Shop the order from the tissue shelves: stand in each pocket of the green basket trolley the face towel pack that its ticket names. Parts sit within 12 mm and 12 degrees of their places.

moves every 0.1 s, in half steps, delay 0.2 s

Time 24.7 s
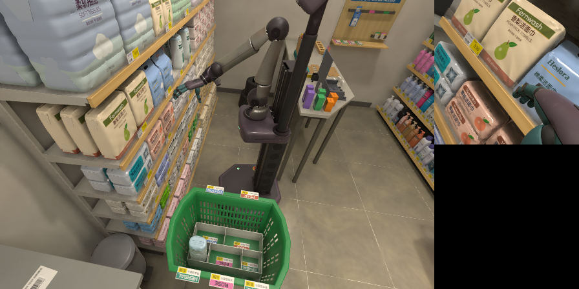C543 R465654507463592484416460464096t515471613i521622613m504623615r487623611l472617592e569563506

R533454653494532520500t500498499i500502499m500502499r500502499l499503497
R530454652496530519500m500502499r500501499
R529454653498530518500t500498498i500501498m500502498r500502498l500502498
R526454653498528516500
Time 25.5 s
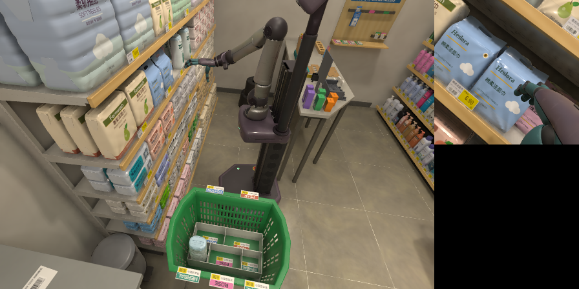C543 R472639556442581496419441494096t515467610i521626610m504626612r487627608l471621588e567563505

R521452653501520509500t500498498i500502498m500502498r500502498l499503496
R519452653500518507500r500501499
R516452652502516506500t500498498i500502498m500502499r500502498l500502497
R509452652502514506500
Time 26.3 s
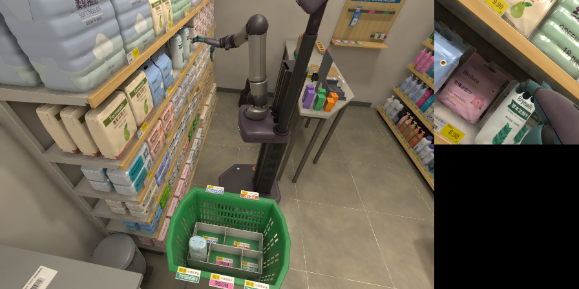C543 R476623604435576507425435509096t515464607i522629607m504630608r487630605l470622587e549564523

R374484549503504515500
R367492530503502512500
R367496520502502511500
R385498513
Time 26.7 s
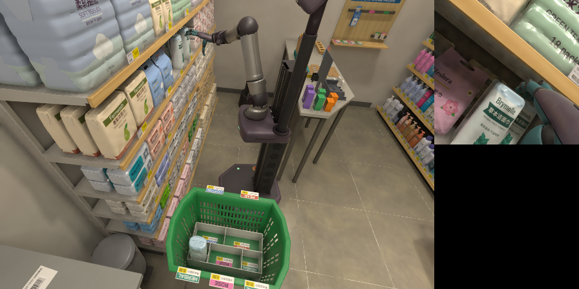C543 R460619617430571510430430510096t515464607i522629607m504630608r487631605l470623586e540569534

R407500508
R440498503
hold
R489498498501500502500
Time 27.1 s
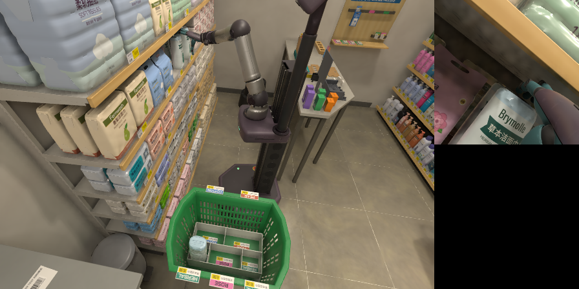C543 R442619620428569510432427510096t515464607i522629607m504630608r487631605l470623586e532574539

hold
hold
hold
hold
hold
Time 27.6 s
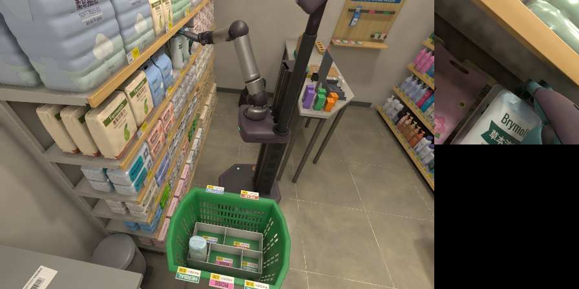C543 R439619620428568511432427510096t515464607i522629607m504630608r487631605l470623586e530575540

R505498497
hold
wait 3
R487494499499500498500t500501501r500497503l500500501
R472492501499500496500t500505504i499497502m500498501r500494505l501498503
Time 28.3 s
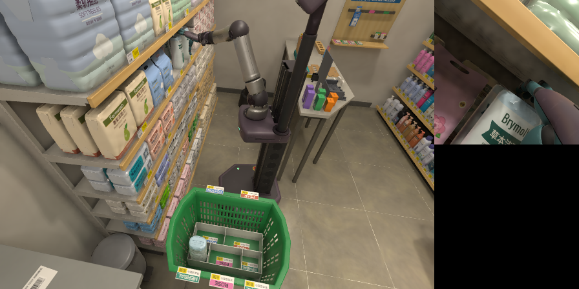C543 R440619620428568511432427510096t515464607i522629607m504630608r487631605l470623586e530574540

R468492502t500505505i499496505m500495505r500495504l501497504
R471494503499500496500t500508507i500490509m500490509r500495504l501496505
R479498501t501503503i500500499m501500500r500498502l500499501
R486498500t500506504i500497501m500499500r500496503l501497503
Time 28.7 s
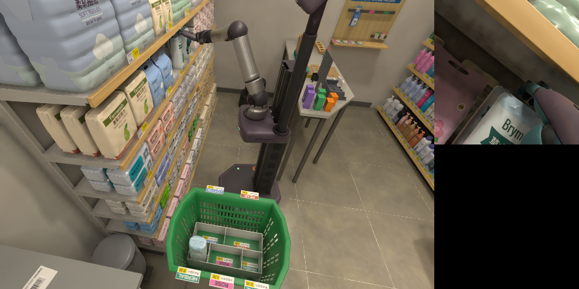C543 R436618620429570510431428510096t515469611i521626611m504627611r487625609l471620589e529575540

R493500500t500503502i500495504m500495504r500495504l501495505
R499502498t500508505i500490508m500489509r500490507
R506500498501500497500t500507504i500489508m500488508r500495503l500495504
R513500498499500496500t500507504i500490506m500491506r500491506l500495504
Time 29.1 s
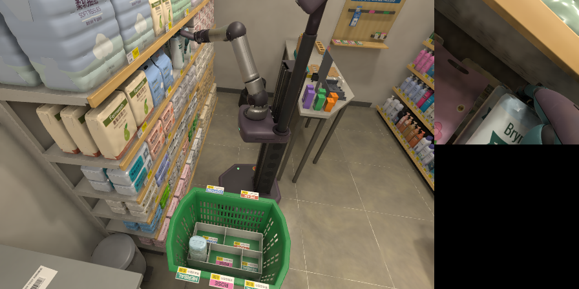C543 R433619620430571510430429511096t515475616i521620615m504621616r487620614l472615594e527576541

R524496496498500494500m500494503r500496503l500496503
R532494494498500494500t500505503i500493504m500495503r500491504l500491506
R539492494499500491500t500506503i500494503m500494502l500494504
R543494493500500488500t500509503i500494502m500495501l500495503
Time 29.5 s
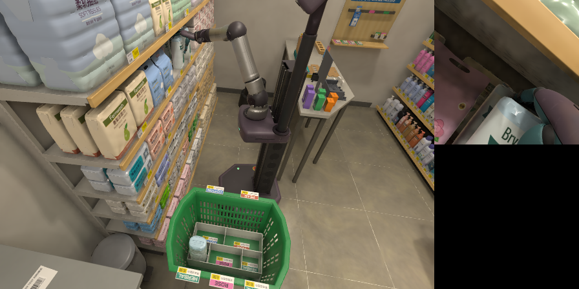C543 R435619620431572510429431511096t515483621i521610622m504610624r487611620l472609599e528576540

R545496492498500487500t500506502i500494502m500495500r500493501
R545496492499500484500t500509501i500490501m500494500l500494503
R545498492497500481500i500491501m500494500r500495500l500495503
R542498491497500478500t500505500m500494500r500496500
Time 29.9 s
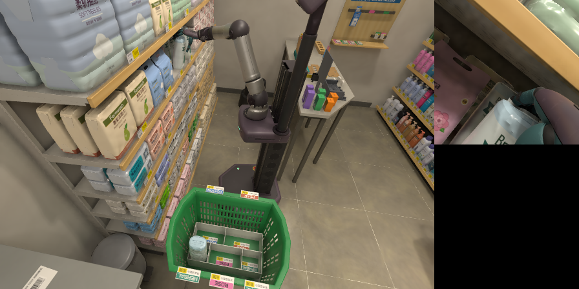C543 R442618619436577509424436511094t515493624i521602625m504602625r487601622l472601604e531573537

R539502494496500476500t500505500i500493500m500494500r500495500l500507496
R534502494496500479500t500511500i500488500m500489500r500490500
R530500495496500479500t500512500i500486500m500487500r500488500
R526496495498500482500t500510500i500493500m500489500r500488500
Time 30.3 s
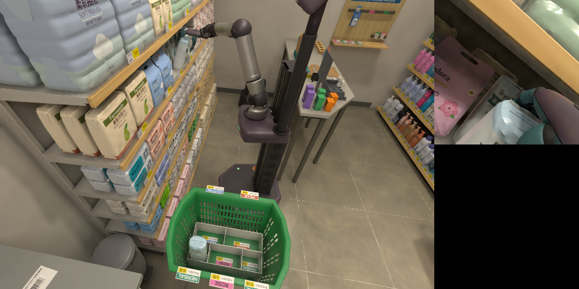C543 R448618618445583508418444512080t515500624i521594625m504595625r488596622l472602604e533572535

R518494495498500487500t500505500i500495500m500495500r500495500
R512494497t500504500m500496500r500497500
Rt500504500
Rm500499500r500495500l500499501
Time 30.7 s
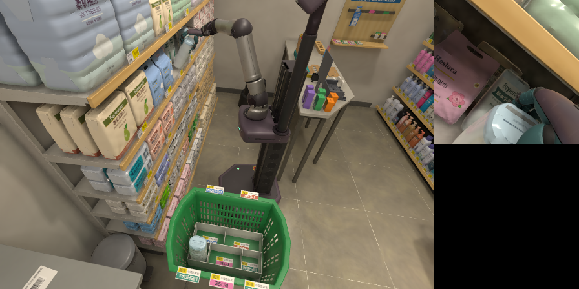C543 R452619618453588507413452513062t515508624i521584625m504585625r488583622l472604602e533571534

Rt501512500i500493500m500497500r500495500
Rt501520498i500488499m500494499
Rt502522497i500487499m500493499r500497500l500501500
Ri500489499m500493499r500495500
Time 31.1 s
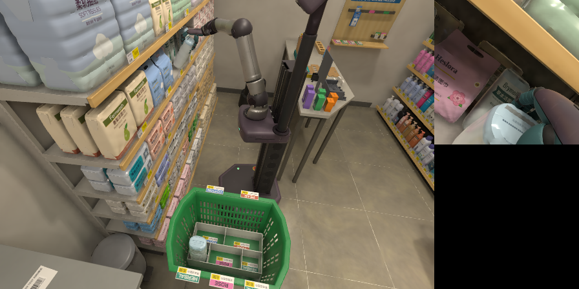C543 R452618618453588507413453513055t515513625i521581625m504583625r488579622l472603603e533571534

Rt500510499m500494500r500494500
Rt500505500i500493500r500494500l500499501
Rt500503500i500495500r500495500
R508490497t500503500
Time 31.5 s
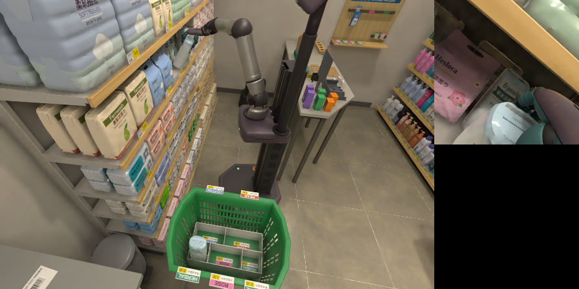C543 R452618618453588507413453513042t516520624i521576625m504578625r488575622l472602603e533571534

R519474497t500502500i500496500l500501499
R533454495t500502500i500497500r500497499l500503498
R545436492m500498500l500504498
R557424489t499504499l500504498
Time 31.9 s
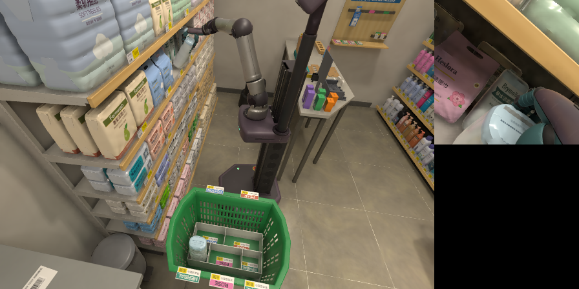C543 R453617618454588507413453513047t516515625i521576626m504577625r488572622l472602603e534571533

R571422487499500496500t499504499i500498499
R584432486499500491500l500499500
R599452483497500485500t500504500m500499500l500498501
R598476467496496479500i500498500l499500500
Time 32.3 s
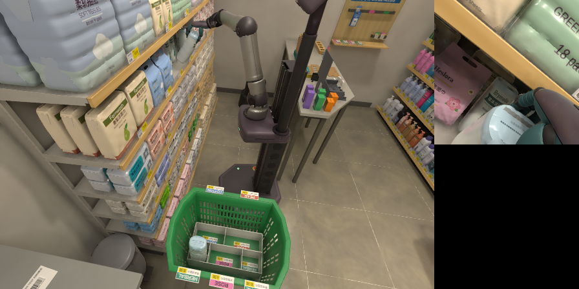C543 R462606616454589507412454513049t516513624i521576625m504577625r488571622l472606601e538568530

R578502437497486473500l500502499
R547522404497476471500
R515534378497470471500
R492540364499466472500
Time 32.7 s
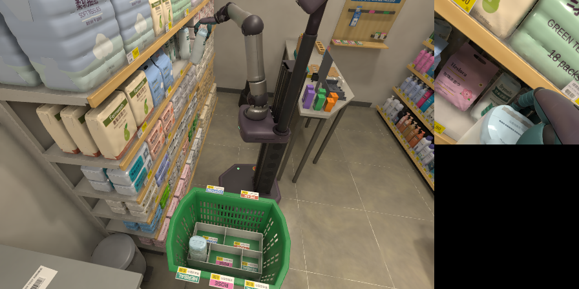C543 R476603610464593504407464511050t516512625i521576625m504576626r488571622l472606601e544566525

R482542356500466474500l500499500
R479542354501464476500
R477540352503466479500l500501500
R477538352502468482500
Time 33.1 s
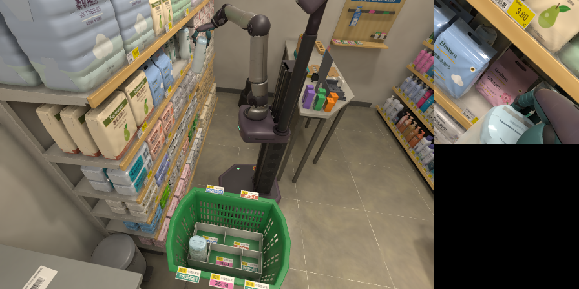C543 R476609589479598499403478494050t516512625i521576625m504576626r488571622l472606601e551564517

R479538351503470483500
R481536350503470483500
R482534349505472485500l500499501
R482534349504472488500
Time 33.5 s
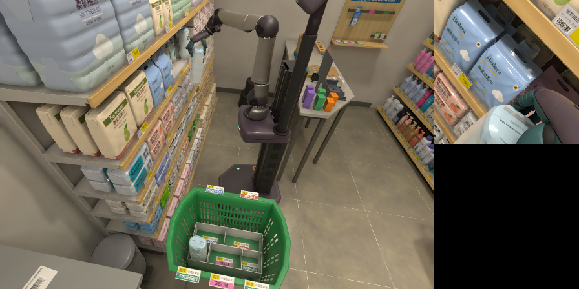C543 R473616566489599497403489477050t516512625i521576625m504577626r488571622l472607600e559562510

R485532350503474491500
R485532350503476491500l500498501
R487530348502478492500
R487528348503480493500l500499500
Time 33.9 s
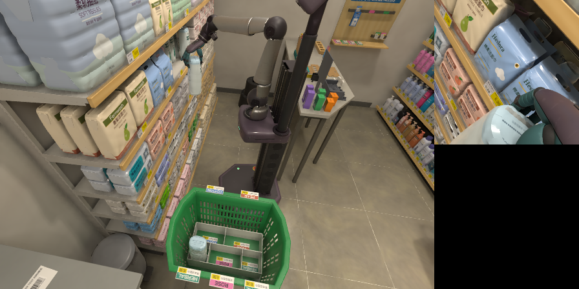C543 R470622542497600499407496462049t516512625i521576625m504577626r488571622l472606601e567563507

R490526349502480496500l500502499
R491526348501482497500l500503498
R491524348501482497500
R494524349500484500500l500498501
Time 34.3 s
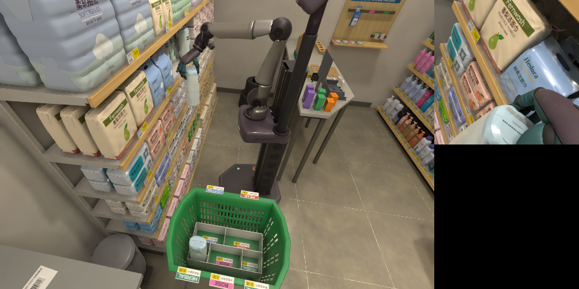C543 R468626518500600500412501452049t516512625i521576625m504577626r488571622l472606601e572563506

R494524349500484500500l500499501
R501526349500484500500l500499501
R507528350500482500500l500499501
R517528350500482500500l499500500
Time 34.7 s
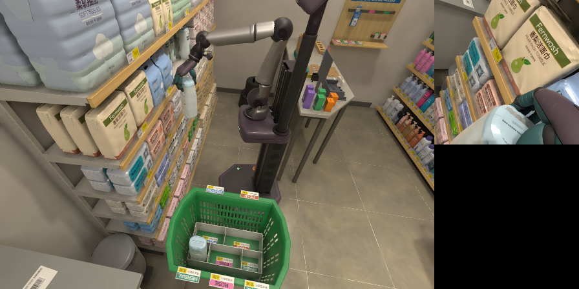C543 R466631491501600501418502443049t516512625i521576625m504577626r488571622l472603603e573563508

R525530352498480501500
R536530354498480501500l500503498
R546532358498480501500
R558532362498480501500l500503498
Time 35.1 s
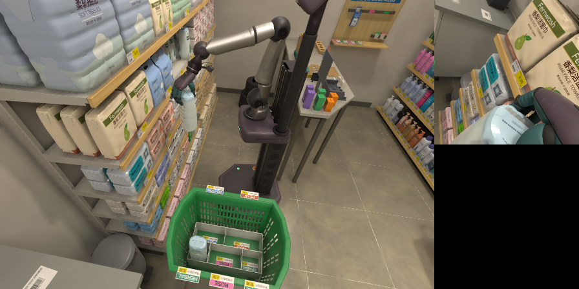C543 R469635470501600501423502436049t516512625i521576625m504577626r488571622l471603603e571563509

R568532367497480502500
R576534371497480502500l500502499
R585534378497480502500
R593534382497480502500
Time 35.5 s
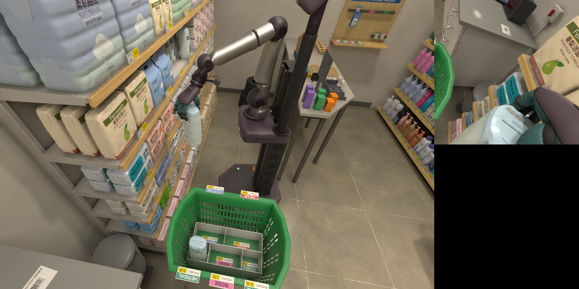C543 R477641448501600501430501428049t516512625i521576625m504577626r488571622l471606601e568563509

R598534386495480503500l500498501
R600534389495478503500
R600538389497478502500
R597538389496478501500l500502499
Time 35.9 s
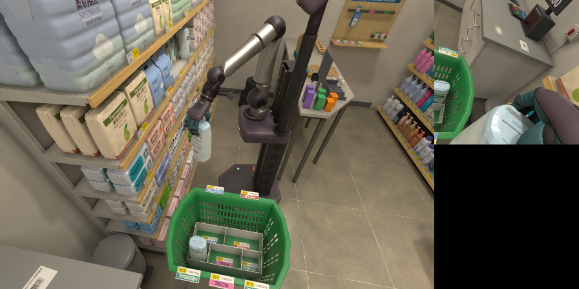C543 R491647429499600500439499421049t516512625i521576625m504577626r488571622l472606601e566563510

R595538385496476501500
R590540382496476501500
R586542379497474499500l500498501
R582544377498474501500
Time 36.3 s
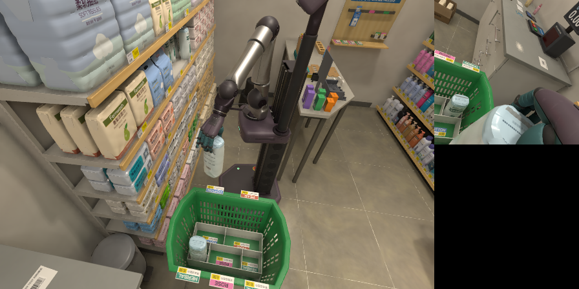C543 R506653411499600498449497414049t516512625i521576625m504577626r488571622l471607600e558562507

R578544375500474500500
R574546372500474500500l500502499
R569548371500472500500
R565550369500470500500
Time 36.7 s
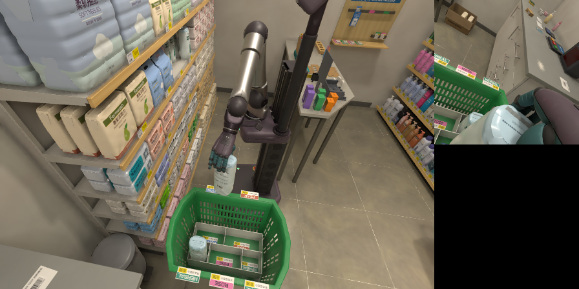C543 R519660391499600498462497408049t516512625i521576625m504577626r488571622l471605601e545565496

R560550370500470500500l501498501
R556550370502470499500
R549548375502472499500e451580384
R544544385502474499500l500501499e455582395
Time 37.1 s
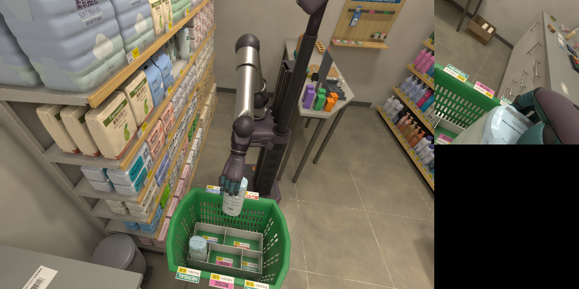C543 R530669368500600499479499402049t516512625i521576625m504577626r488571622l472605601e534575474

R537536407500478500500
R527526432500484500500l500502499
hold
R508504483
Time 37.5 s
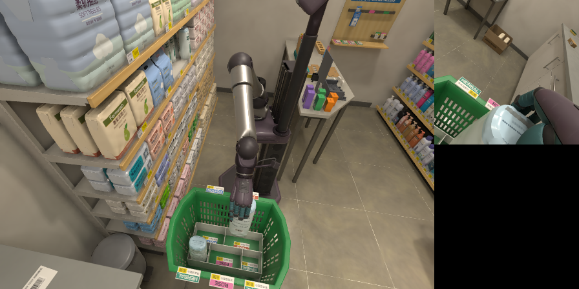C543 R536676351500600500492500400049t516512625i521576625m504577626r488571622l472607600e528586459

Rl500498501
hold
R501498502
Rl500501499
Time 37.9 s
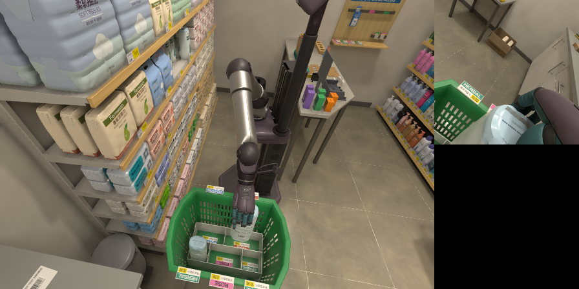C543 R537677349500600500493500400049t516512625i521576625m504577626r488571622l472606601e527588457

hold
hold
R501496504l500501500
R499496506
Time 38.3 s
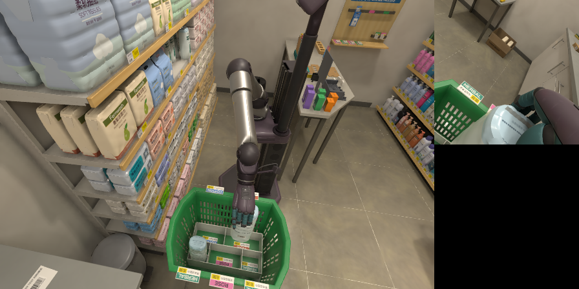C543 R537677349500600500493500400049t516512625i521576625m504577626r488571622l472606600e527588457

hold
Rl500498501
Rl500498502
Rl500499501
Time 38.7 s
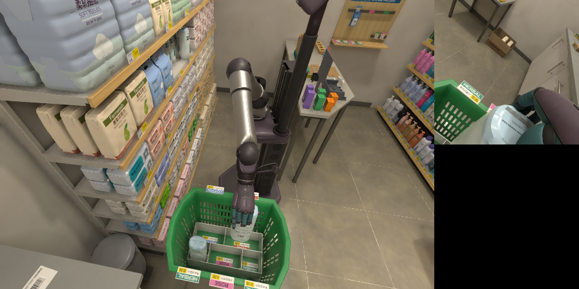C543 R536677349500600500493500400049t516512625i521576625m504577626r488571622l472607600e527588457

hold
Rl500499501
hold
B498501500
B489505500
